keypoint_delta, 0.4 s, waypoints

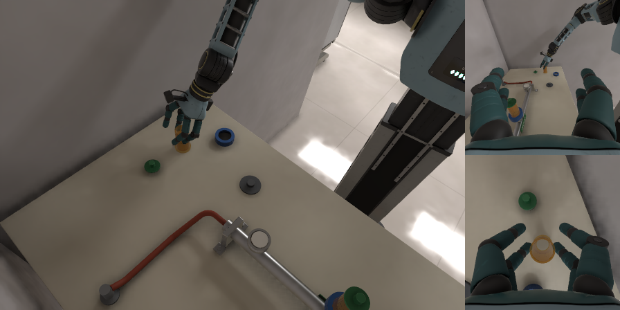R -99 680 574, -45 86 -24, -47 0 88, 50, tips 19 -33 131, 19 33 131, -19 25 133, -19 -25 133. L 423 411 168, -78 7 62, 63 10 77, 112, tips 19 66 131, 19 -66 131, -19 -66 131, -19 66 131. Base. Camera 753, 6 80 60, 100 -8 0

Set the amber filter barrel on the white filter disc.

R501489498504500495498500502t500500500i500500500m500490498r500510498 L500500500499500500499500500 B500500500
